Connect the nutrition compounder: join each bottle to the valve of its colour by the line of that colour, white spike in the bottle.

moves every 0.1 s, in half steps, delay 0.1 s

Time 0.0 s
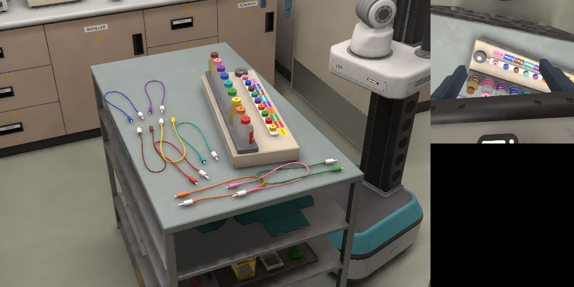C533 R548656692501600500561500421110e631561712

hold
B504500494
B513500480
B523499459
R494502499 B532499441
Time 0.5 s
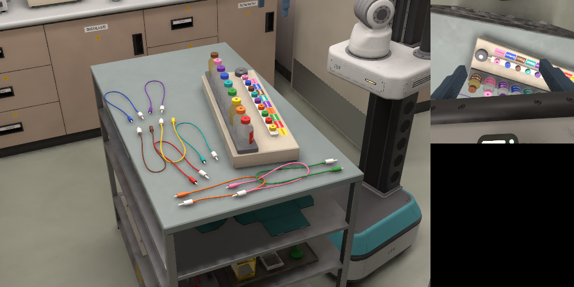C533 R542656692501600500558500418110e626561709

R498500502 B537499426
R500500502 B537498419
B532498422
B522498435
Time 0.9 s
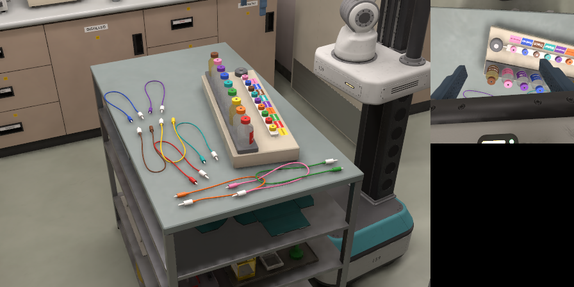C533 R524656702501600500542499409110e612561704

B511496461
R504498501
hold
R502500498
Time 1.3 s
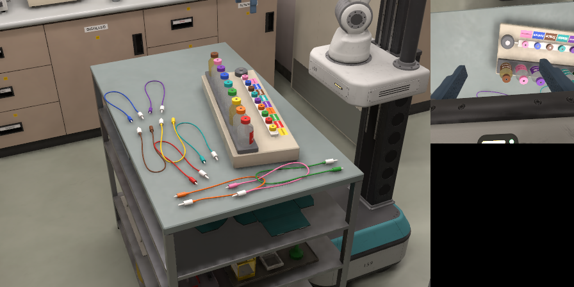C533 R524656705501600500539500408110e609561703

hold
R498500498
hold
hold
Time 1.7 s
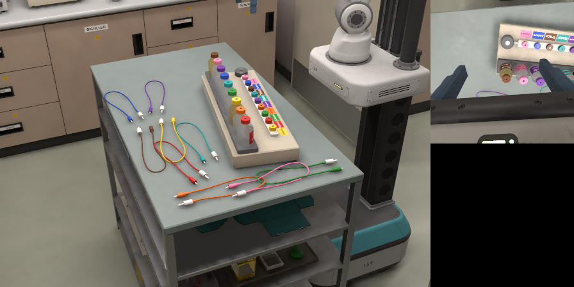C533 R524656705501600500539500408110e609561703

hold
R476518487495516495460 B500500500
R453536472492534490460
R429554458489546485460
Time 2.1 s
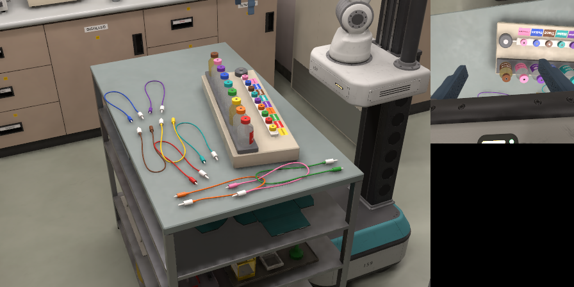C533 R519659702504600497527496404099e601562703

R421562448485554483460
R418566446485560483460
R415568447485562483460
R416568445486562481460
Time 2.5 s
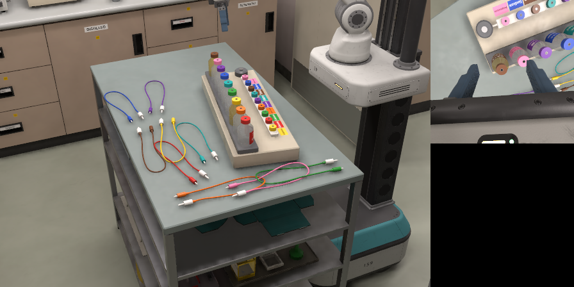C533 R501674690514598483482485403063e574570702

R416568445488562481467
R414568445487560483500
R414568445487560483500
R413566447485562483500
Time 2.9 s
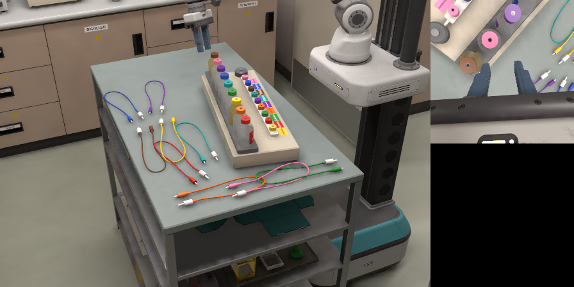C533 R483689678517593468439484422030e552585701

R413566447485562483500
R416566445486562481500
R416566445488562481500
R421564450487558483500
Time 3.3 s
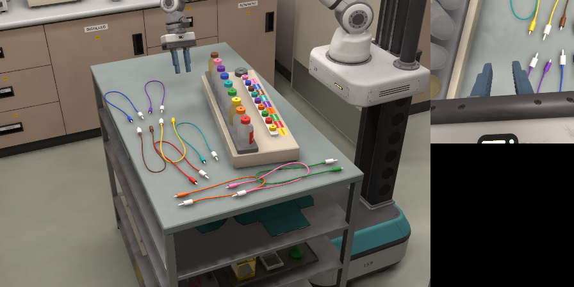C533 R462705665511586451407492465030e536602699

R428558456487552485500
R440550465490542488500
R455540472492532490500
R473530482495520495500
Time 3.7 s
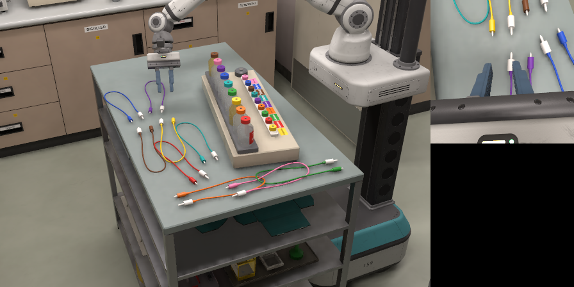C533 R452715658505583444400500491030e527616697

R487522493498510500500
R496512499
hold
hold
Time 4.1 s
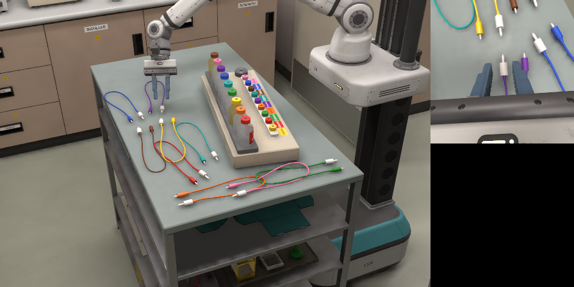C533 R450719657503582443400500496030e526619697

R500498500
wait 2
R500520500
R498540498
R498544498
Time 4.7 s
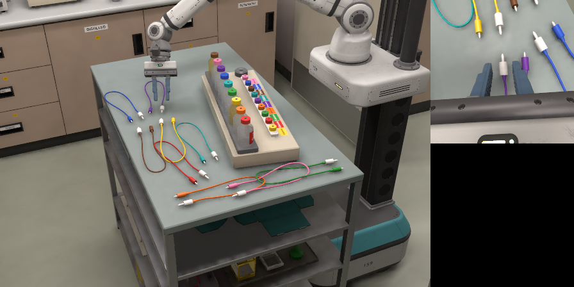C533 R450723657502582443400500496030e525621696

R500532500500502500500
R500518500
R500510500500500500470
hold
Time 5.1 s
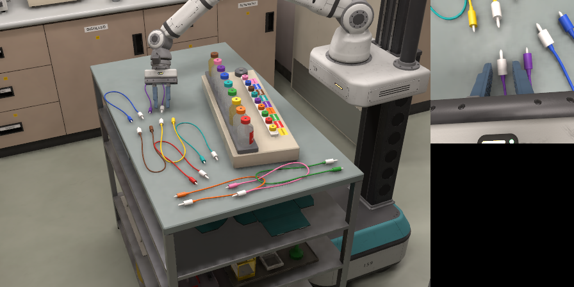C533 R450728656502582443400500496030e523625696

hold
hold
hold
R500500500
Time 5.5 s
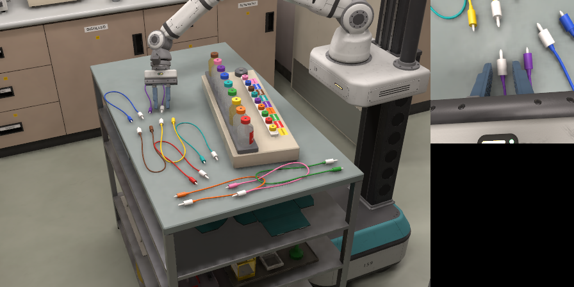C533 R450728657502582443400500496030e523625696

hold
hold
hold
hold
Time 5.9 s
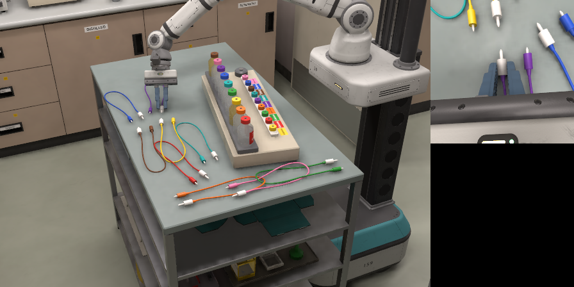C533 R450728657502582443400500496013e523625696

R502494500
R504468501502502498500
R512438503508504493500
R535422508526510483500
R557420512545516471500
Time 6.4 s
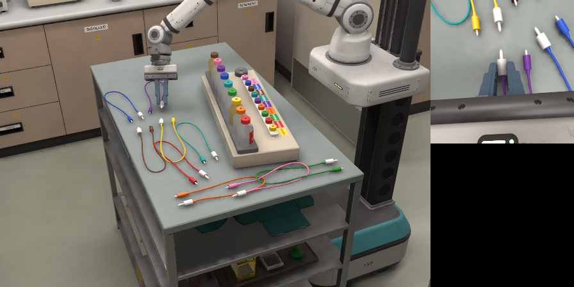C533 R453717657505587450400506501013e528615695

R571422513557520465500
R577428514560524466500
R579434515564526469500
R579434513566526469500
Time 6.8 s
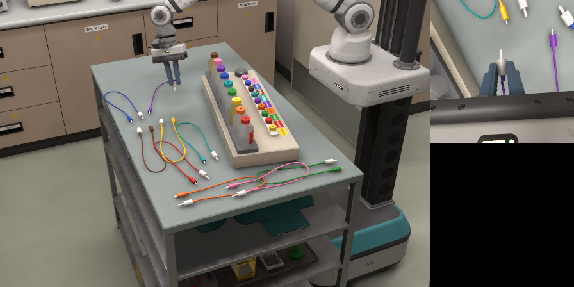C533 R467703660520597483405523521013e537602686

R578436510565526471500
R579438511565528473500
R579438511567528475500
R578440508566526477500
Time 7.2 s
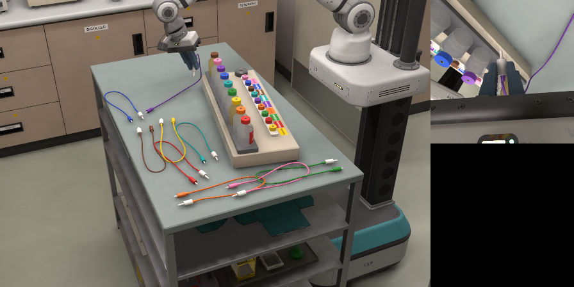C533 R484689663540589523417524551013e542600676

R572448507564524479500
R564458506557522482500
R552478505547518483500
R538498502535514487500
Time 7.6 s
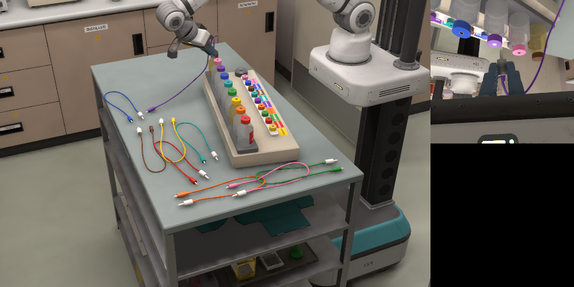C533 R499678664558563552431504572013e542603670

R520512500520508494500
R506520501
R502514502
R500504500
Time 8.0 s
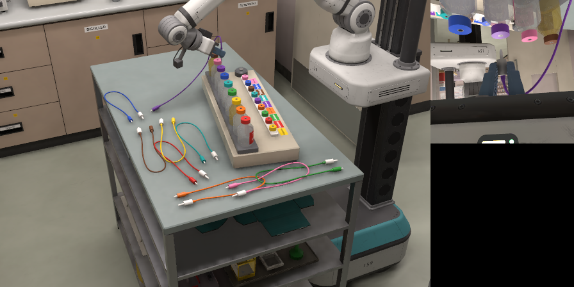C533 R502681664562556555434500575013e541606668

hold
hold
R498508500
R498514500
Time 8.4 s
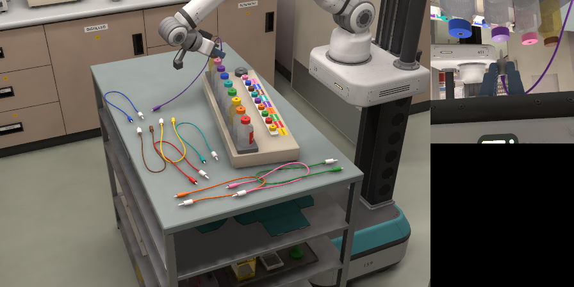C533 R502682664562557555434500575013e541606668

R498516500
R500516500
R500516500
R500518500
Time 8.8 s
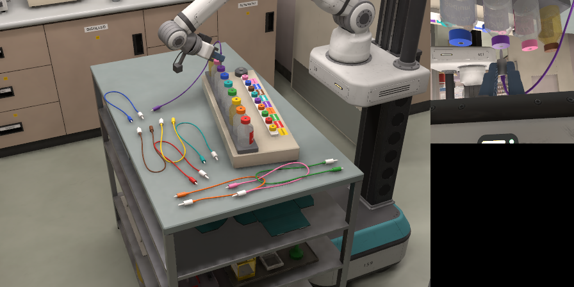C533 R502685664562557555434500575013e540608667

R500522500
R500526500
R500528500
R500530500500500500500
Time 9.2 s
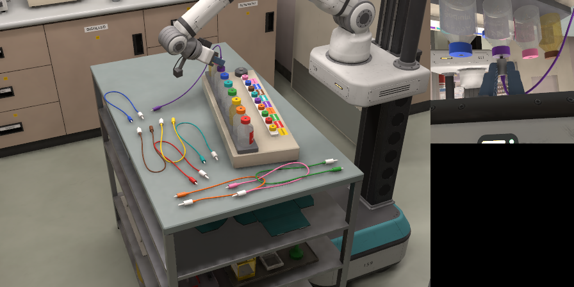C533 R501689664562556555434500575013e538610667

R500524500
hold
hold
hold
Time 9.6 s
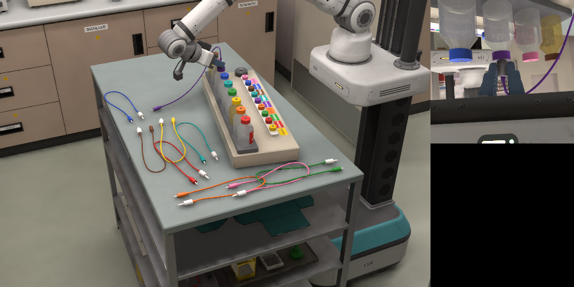C533 R501690664563554556434499575014e537612666

R500510500498500502500
R500502500500500500510
R500500500500500500507
hold
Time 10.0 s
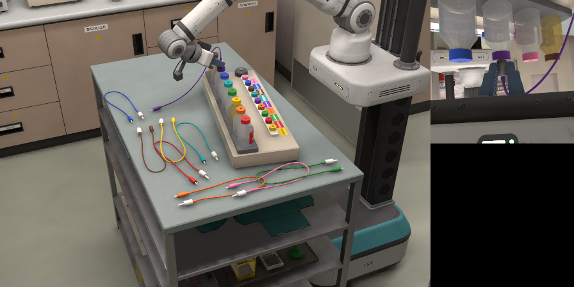C533 R501690664563554556434499575016e538612666

hold
R497496497500500502500
R484482486494500507500
R467466472489500514500
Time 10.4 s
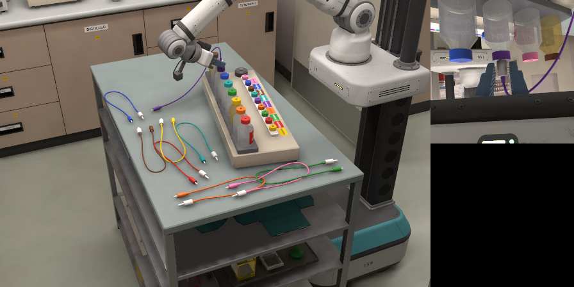C533 R501689664562555556434499575020e538611666

R444458464478502526500
R423466459468504536509
R412502473461506547500
R410540491458508554500
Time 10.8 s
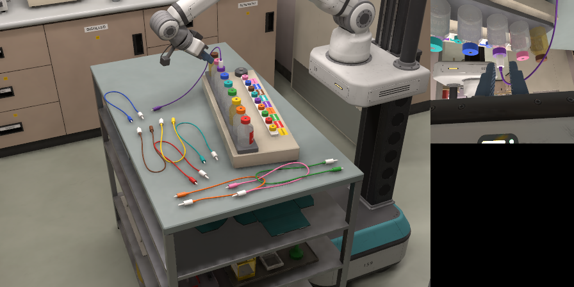C533 R484683655545581539436499577023e539607669

R410562501455510556500
R409572507455510556500
R407576507455512556500
R409576507457512556500
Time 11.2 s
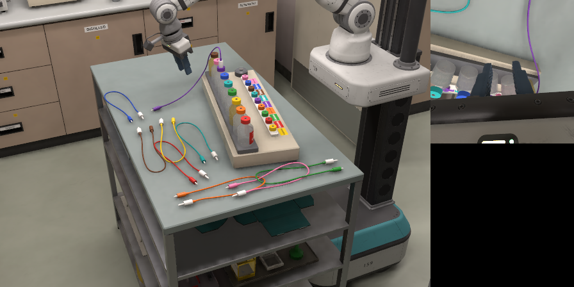C533 R467696656514599510442500581029e540601679

R419570507464512554500
R429564507469512549500
R441556506477512542500
R456548505485512534500
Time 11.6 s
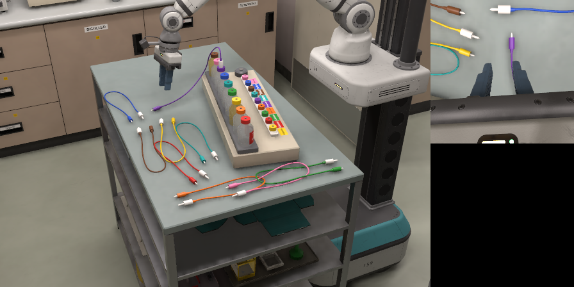C533 R450710657477596485449501586029e538602685

R475538503491508521500
R491528502
R500516502
hold
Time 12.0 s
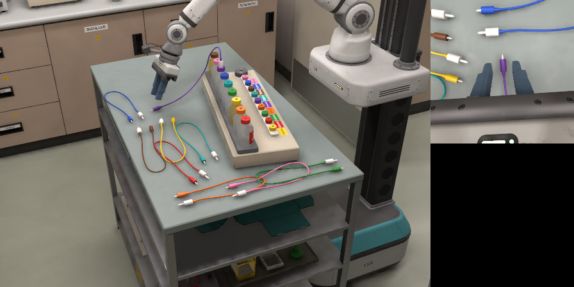C533 R445718657464592481453500588029e536604685

hold
hold
R500524500
R500546500
